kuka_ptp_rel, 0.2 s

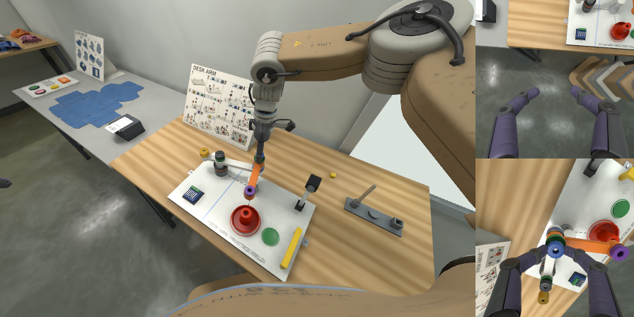R joints 107 10 -118 72 -71 23 -5, 467 -175 997, 0 -1 -100, -92 39 0, 20, tips 0 -17 145, 0 20 146. L joints 151 61 -118 115 -84 32 -166, 358 358 1189, 23 -19 -95, -64 -77 0, 50, tips 0 34 146, 0 -33 147. Torso joints 562. Base. Head -13 49. Camera 95 -15 1429, 64 -15 -75, -22 -98 0

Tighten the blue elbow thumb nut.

R: PTP_REL {A1 -0.07, A2 0.70, A3 0.61, A4 1.07, A5 0.11, A6 -0.62, A7 1.14}
R: GRIP(5.5)
L: GRIP(49.9)
